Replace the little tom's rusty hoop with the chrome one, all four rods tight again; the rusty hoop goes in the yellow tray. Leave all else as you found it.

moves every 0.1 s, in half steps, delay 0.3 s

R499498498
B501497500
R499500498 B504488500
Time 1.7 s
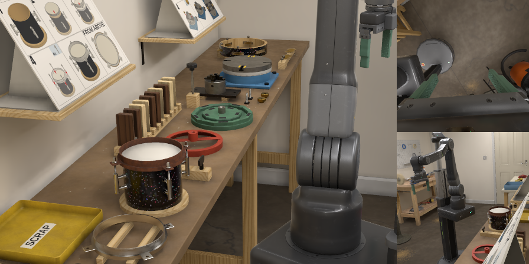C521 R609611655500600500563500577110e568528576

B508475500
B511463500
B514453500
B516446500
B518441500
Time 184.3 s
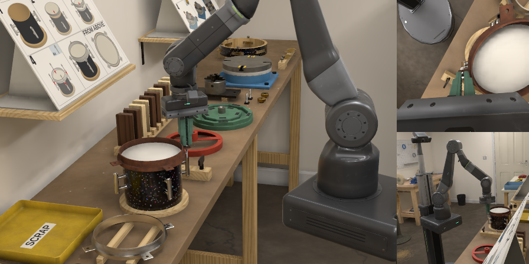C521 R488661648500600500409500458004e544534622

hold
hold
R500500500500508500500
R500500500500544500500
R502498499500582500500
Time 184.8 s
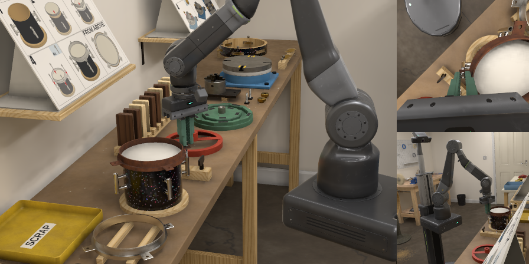C521 R488661648500600500418500442010e545534622

R503498500500602500500
R503498500500606500500
R503500500500606500500
R502500499501604502500
R500500500501604502500
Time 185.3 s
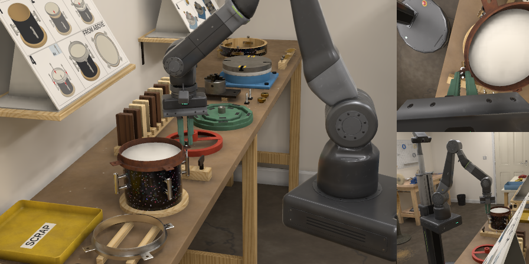C521 R488660648501600500400501499010e544534622

R501498502500606500500
R501498502500606500500
R503498500500606500500
R502500499500606500500
R502500499500606500500
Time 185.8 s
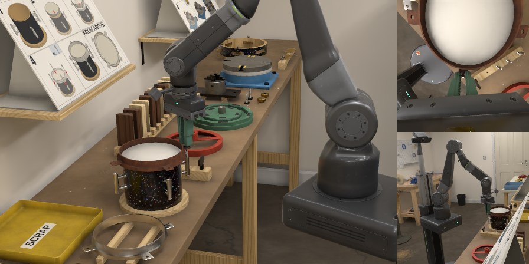C521 R488661648500600500444500583010e545534622

R503500500500606500500
R503498500498606501500
R503498500498604501500
R503498500500604500500
R501500502500606500500
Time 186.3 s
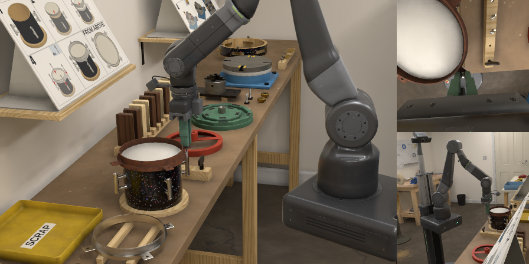C521 R488661648500600500538500593010e544534622

R500500500500606500500
R502498499500606500500
R502498499500606500500
R503498500500606500500
R503500500500606500500
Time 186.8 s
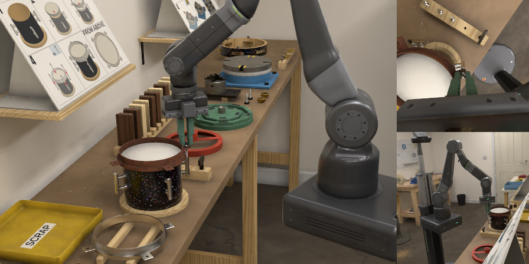C521 R488661648500600500598500520010e544534622

R503500500500606500500
R503500500500598500500
R500498500500562500500
hold
hold
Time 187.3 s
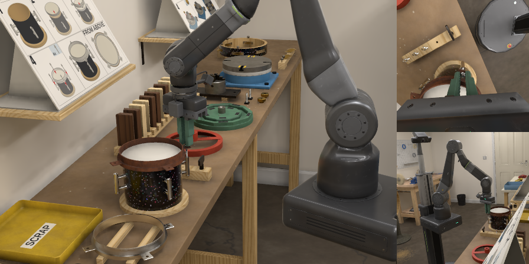C521 R488661648500600500571500430010e544534622

R503500500501500502490
hold
hold
hold
R503498500500492500500
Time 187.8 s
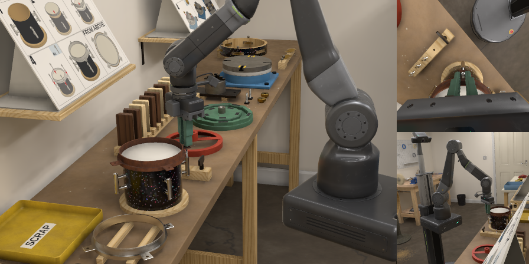C521 R488661648500600500557500418010e544534622

R503498500500456500500
R503498500500418500500
R503498500500398500500
R503498500500394500500
R503498500500394500500
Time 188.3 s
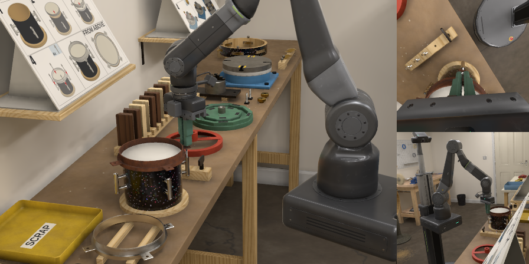C521 R488661648500600500574500433004e545534622

R503498500500394500500
R503498500500394500500
R503498500500394500500
R502498499500396500500
R502498499500396500500
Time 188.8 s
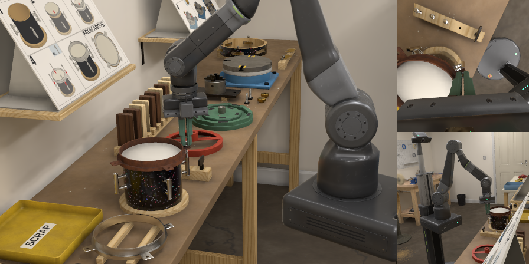C521 R488661648500600500597500524004e545533622

R500498500500394500500
R500498500500394500500
R502498499500394500500
R502498499501394502500
R502498499500394500500
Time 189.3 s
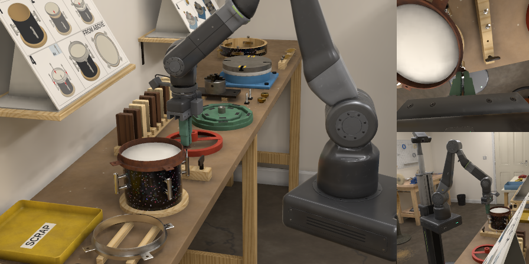C521 R488661648500600500534500594004e545534622

R502498499500394500500
R502498499500394500500
R502498499500394500500
R502498499500394500500
R502498499498396501500
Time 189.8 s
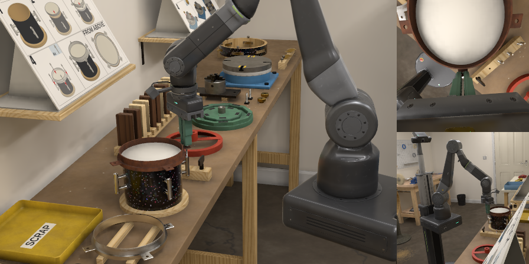C521 R488661648500600500441500581004e545534622

R502498499498396501500
R502498499500394500500
R502498499500394500500
R502498499500402500510
R502498499500438500506
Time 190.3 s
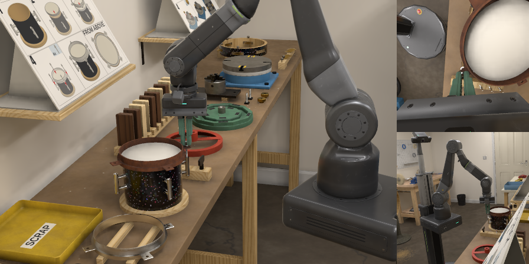C521 R488661648500600500400500496004e545534622

R502498499500476500500
hold
hold
hold
hold
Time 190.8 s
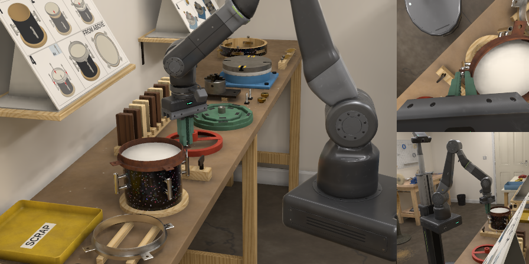C521 R488660648500600500419500442010e544534622

hold
R503500500500544500500
R503500500500588500500
R503498500500604500500
R501498502500606500500
R501498502500606500500
R503500500500606500500
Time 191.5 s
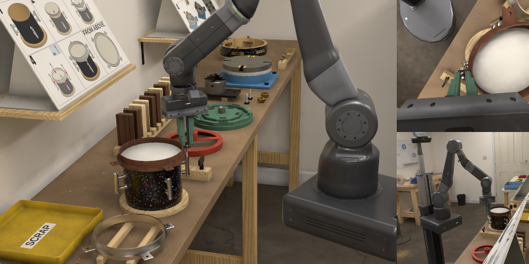C521 R488660648500600500405500470010e545534622

R502500499501606502500
R502498499501606502500
R502498499500606500500
R503500500500604500500
R501500502500604500500
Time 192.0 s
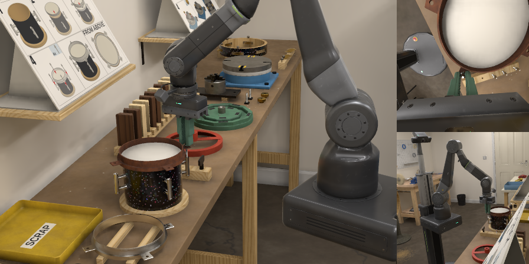C521 R488660648500600500422500563010e545533622

R501498502498606501500
R503498500498606501500
R503498500500606500500
R502500499500606500500
R502500499500606500500
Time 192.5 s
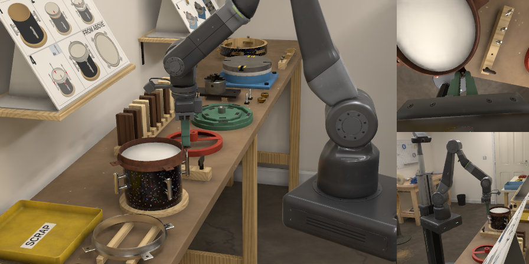C521 R488660648500600500509500600010e545533622

R503500500500606500500
R501498502500606500500
R500498500500604500500
R502498499500604500500
R503500500500606500500
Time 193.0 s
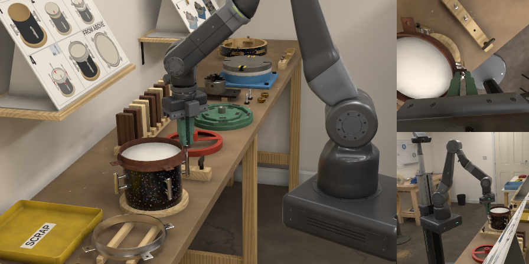C521 R488660648500600500588500548010e545533622

R503500500500606500500
R503500500500606500500
R502498499501598502500
R503498500501562502500
hold
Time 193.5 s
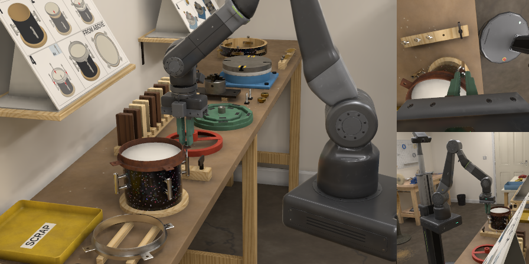C521 R488660648501600500589500454010e544534622

R501500502500504500500
R500498500500500500490
hold
hold
R503500500
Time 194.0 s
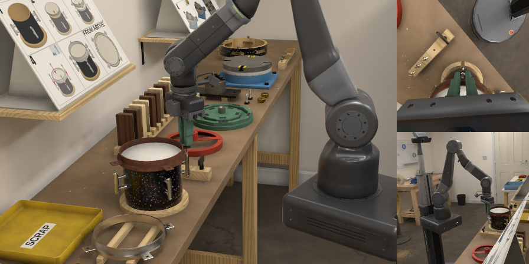C521 R488660648500600500557500418010e545533622

hold
hold
R503500500500492500500
R503500500500456500500
R503500500500418500500
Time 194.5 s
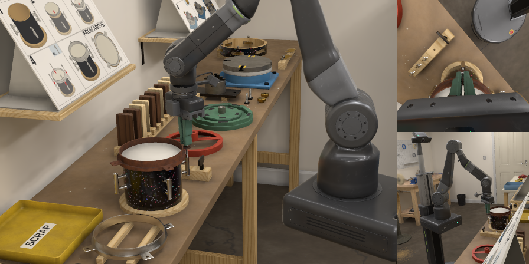C521 R488660648500600500558500418004e545533622

R503500500500400500500
R503500500500396500500
R503500500499394498500
R503500500499394498500
R501500502500394500500
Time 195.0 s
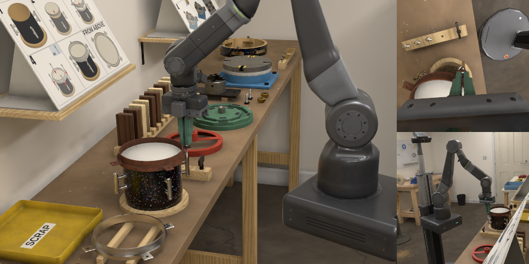C521 R488660648500600500594500465004e545533622

R501500502500394500500
R501500502500394500500
R500500500500394500500
R500500500500394500500
R500500500500394500500
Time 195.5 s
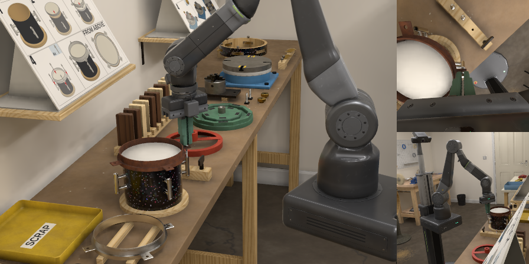C521 R488660648500600500581500559004e545533622

R500500500500396500500
R500500500500396500500
R500500500500394500500
R502500499500394500500
R502500499500394500500
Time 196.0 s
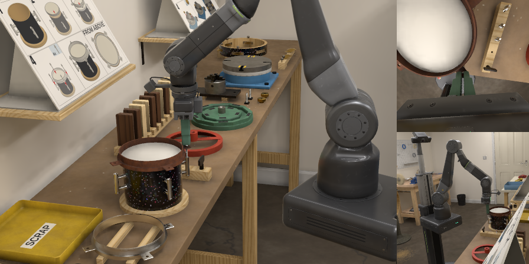C521 R488660648500600500496500600004e545533622

R502500499498394501500
R502500499498394501500
R502500499500394500500
R502500499500394500500
R502500499500394500500
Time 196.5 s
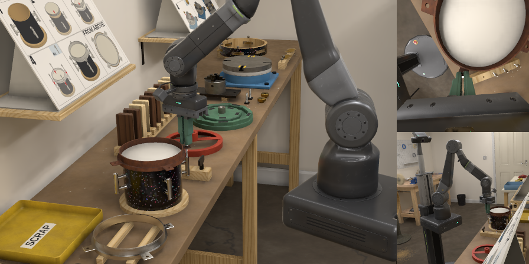C521 R488660648500600500415500552004e545533622

R502500499500396500500
R502500499500402500510
R502500499498438501506
R502500499498476501500
hold
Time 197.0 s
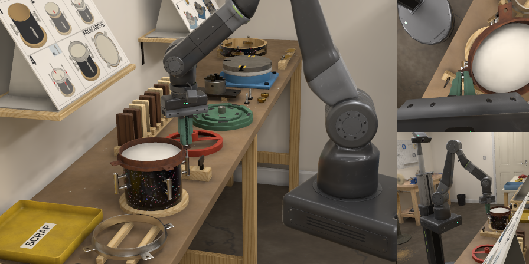C521 R488660648500600500409500459004e545533622

hold
R503500500500502500500
hold
hold
hold
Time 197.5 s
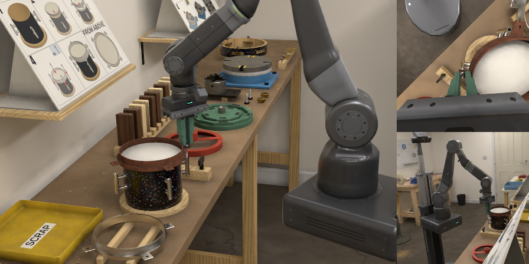C521 R488660648500600500419500442010e545533622

R500498500500544500500
R500498500500588500500
R503498500500604500500
R503498500500604500500
R503500500500606500500
R502500499500606500500
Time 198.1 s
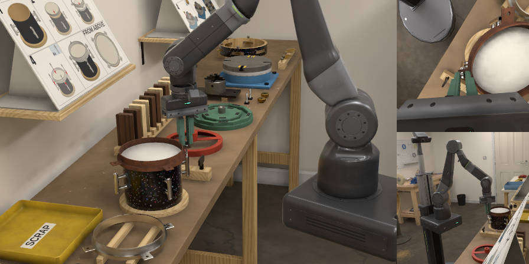C521 R488660648500600500404500471010e545533622

R502500499500606500500
R501498502500606500500
R501498502500606500500
R503498500500604500500
R502500499500604500500
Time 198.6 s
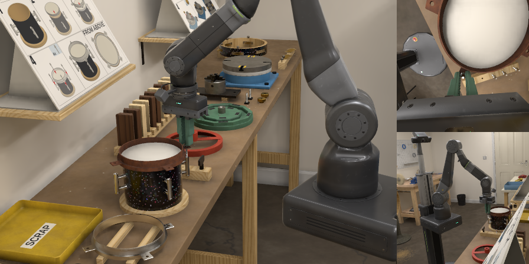C521 R488660648500600500422500563010e545533622

R502500499500606500500
R501498502500606500500
R503498500500606500500
R503500500500606500500
R502500499500606500500
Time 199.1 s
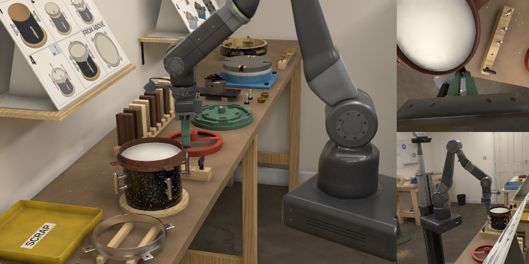C521 R488660648500600500509500600010e545533622

R501498502500606500500
R503498500500606500500
R503500500500604500500
R502500499500604500500
R502498499501606502500
